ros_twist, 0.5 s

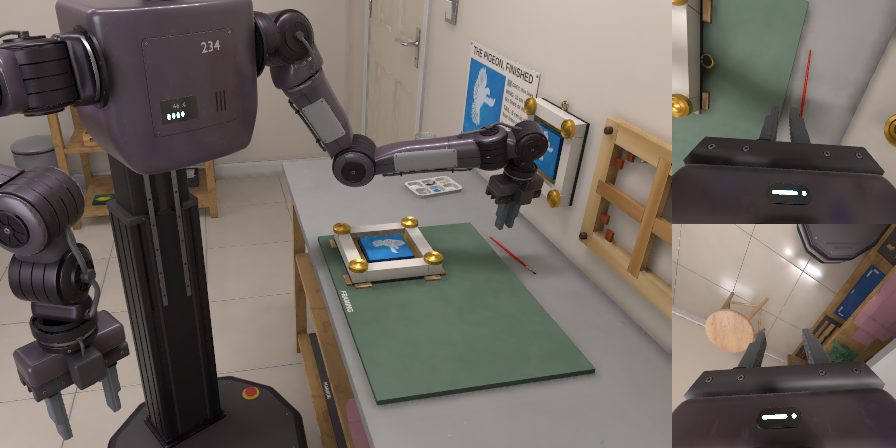R 422 -340 171, 0 0 -100, -9 100 0, 52. L 388 601 101, -14 5 -99, 35 94 0, 15. Base. Camera 1020 -463 725, -66 58 -47, 66 75 1

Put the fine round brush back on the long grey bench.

finished: true
